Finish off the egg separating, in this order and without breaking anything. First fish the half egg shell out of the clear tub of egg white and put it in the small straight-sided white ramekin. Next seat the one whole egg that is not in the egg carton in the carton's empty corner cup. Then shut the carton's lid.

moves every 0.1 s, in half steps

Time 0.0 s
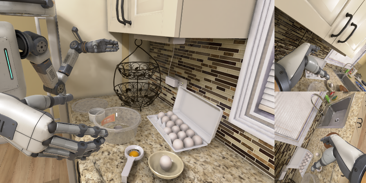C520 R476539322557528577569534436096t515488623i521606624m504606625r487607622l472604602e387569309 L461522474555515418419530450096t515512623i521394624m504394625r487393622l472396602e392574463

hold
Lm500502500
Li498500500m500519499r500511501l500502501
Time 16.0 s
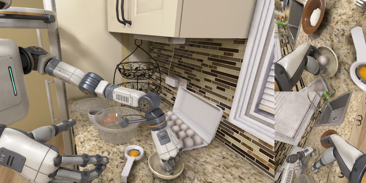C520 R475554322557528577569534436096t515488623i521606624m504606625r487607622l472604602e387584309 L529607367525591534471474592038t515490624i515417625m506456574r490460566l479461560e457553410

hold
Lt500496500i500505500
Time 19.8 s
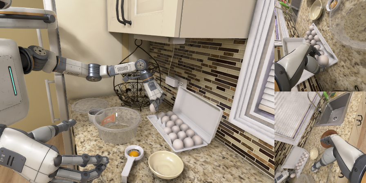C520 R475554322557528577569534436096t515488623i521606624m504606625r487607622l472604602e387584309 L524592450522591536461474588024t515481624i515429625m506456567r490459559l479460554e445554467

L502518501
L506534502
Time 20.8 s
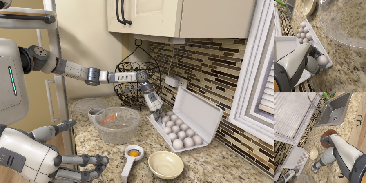C520 R475554322557528577569534436096t515488623i521606624m504606625r487607622l472604602e387584309 L526607450522591536461474588024t515481624i515429625m506456567r490459559l479460554e444559465

L500500500
hold
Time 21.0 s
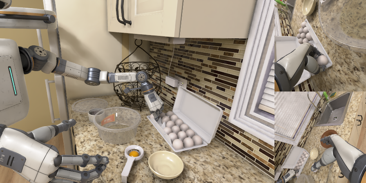C520 R475554322557528577569534436096t515488623i521606624m504606625r487607622l472604602e387584309 L526607450522591536461474588024t515481624i515429625m506456567r490459559l479460554e444559465

hold
hold
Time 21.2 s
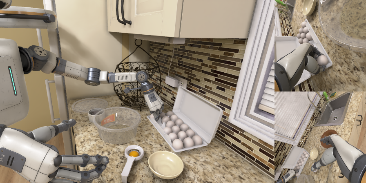C520 R475554322557528577569534436096t515488623i521606624m504606625r487607622l472604602e387584309 L526607450522591536461474588024t515481624i515429625m506456567r490459559l479460554e444559465

Lt500495499r500499500
Lt500498500i500502500
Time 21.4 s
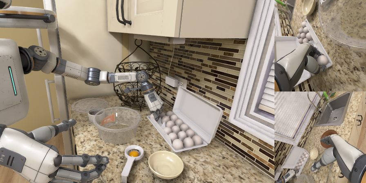C520 R475554322557528577569534436096t515488623i521606624m504606625r487607622l472604602e387584309 L526607450522591536461474588024t515481624i515429625m506456567r490459559l479460554e444559465

Lt500501500i500499500r500501500
L500498500t500503500i500497500r500501500
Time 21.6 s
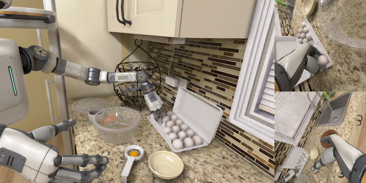C520 R475554322557528577569534436096t515488623i521606624m504606625r487607622l472604602e387584309 L526607450522591536461474588025t515482624i515427626m506456567r491459559l479460554e444559465

Lt500505500i500495500
Lt500506500i500492500m500500503r500500502l500500502
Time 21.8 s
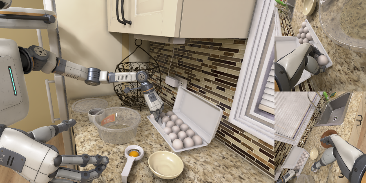C520 R475554322557528577569534436096t515488623i521606624m504606625r487607622l472604602e387584309 L526606450522591536461474588029t515484624i515424626m506456567r491460559l479460554e444559465

Lt500503500i500494500m500500505r500501503l500501504
Li500497500m500500506
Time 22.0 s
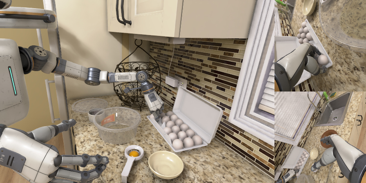C520 R475554322557528577569534436096t515488623i521606624m504606625r487607622l472604602e387584309 L526606450522591536461474588034t515487624i515420626m506456570r491460562l479460557e444559465

Lr500500502
L500498500m500500503r500500502l500500502
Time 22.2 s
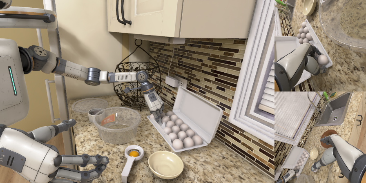C520 R475554322557528577569534436096t515488623i521606624m504606625r487607622l472604602e387584309 L526606450522591536461474588034t515487624i515420626m506456573r491460563l479461558e444559465

L500496500
L500478500r500500502
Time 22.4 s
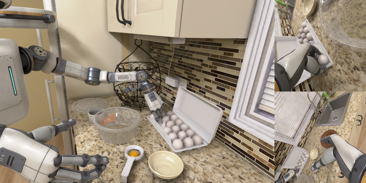C520 R475554322557528577569534436096t515488623i521606624m504606625r487607622l472604602e387584309 L526606450522591536461474588034t515487624i515420626m506456574r491460564l478461559e444559465

L502458501
L504442501498498499500r499500502
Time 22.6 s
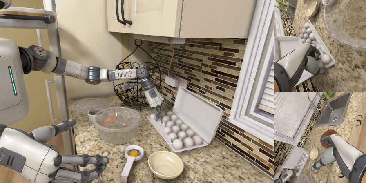C520 R475554322557528577569534436096t515488623i521606624m504606625r487607622l472604602e387584309 L526600450522591536461474588034t515487624i515420626m506456574r491460565l478461559e444558465

L506434500495492496500
L511438499490480492500
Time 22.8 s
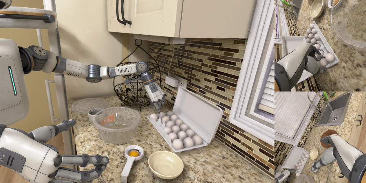C520 R475554322557528577569534436096t515488623i521606624m504606625r487607622l472604602e387584309 L527593450522591535456477587034t515487624i515420626m506456574r490460566l478461559e445555466

L515446499483468488500
L517458499480462485500
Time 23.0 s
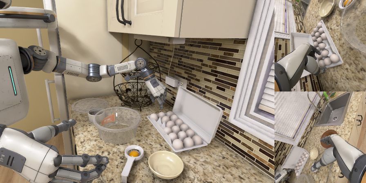C520 R475554322557528577569534436096t515488623i521606624m504606625r487607622l472604602e387584309 L529587450522592531444486582034t515487624i515420626m506456574r490460566l478461559e445555467

L517468499478458484500
L518474498478456484500
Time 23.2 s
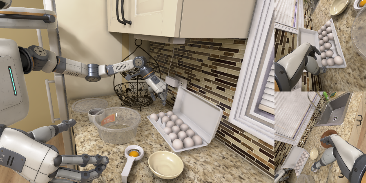C520 R475554322557528577569534436096t515488623i521606624m504606625r487607622l472604602e387584309 L530584449523593527431496572034t515487624i515420626m506456574r490460566l478461559e443555469

L520474498478456484500
L517474499478456484500
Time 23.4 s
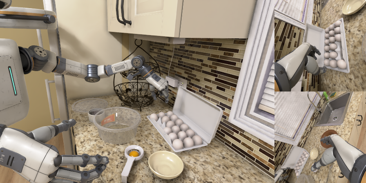C520 R475554322557528577569534436096t515488623i521606624m504606625r487607622l472604602e387584309 L533581449524594524420506560034t515487624i515420626m506456574r490460566l478461559e442556469

L517474499478456484500
L518474498478456484500
